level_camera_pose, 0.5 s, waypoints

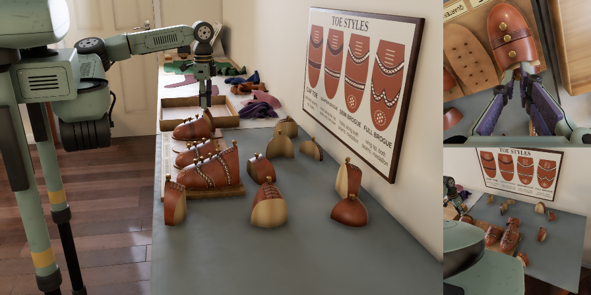R -67 372 1296, 0 100 0, 20 0 98, 9. Base. Camera 1312, -1 39 92, 100 1 0
R483593574500600500520500598009 B500500500

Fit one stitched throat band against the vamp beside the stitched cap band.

R483595574500600500524500597000
